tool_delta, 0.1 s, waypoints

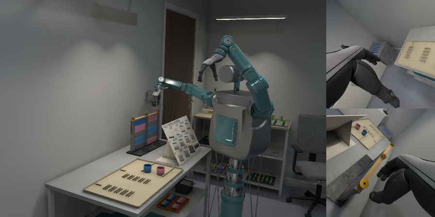R -43 425 2419, -1 100 -1, -44 -1 -90, 43, tips 14 18 124, 21 75 125, 4 76 126. L 249 125 1571, 0 100 0, 84 0 54, 96, tips 15 12 123, 21 -106 124, 4 -106 125. Base. Camera 750, 1 18 98, 100 -4 0

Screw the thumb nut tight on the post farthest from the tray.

R517499518501501457499t500500500i500500500m500500500 L500499500500500500500 B500500500
